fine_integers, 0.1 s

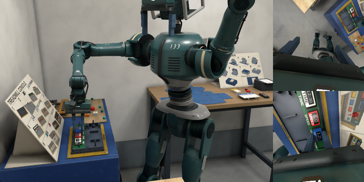R 510 -183 955, 8 0 -100, 82 -57 7, 23. L 379 172 1385, 0 0 -100, 0 -100 0, 110. Base. Camera 1129 798 1472, -68 -67 -30, -70 72 -2
50968,-18258,95482,27504,14323,1079,2319,37891,17221,138544,-31415,-3,-16,11000,0,0,0

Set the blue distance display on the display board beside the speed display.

50871,-18279,94881,27507,14323,1067,1919,37908,17219,138534,-31415,-9,-6,11000,3,-2,-1
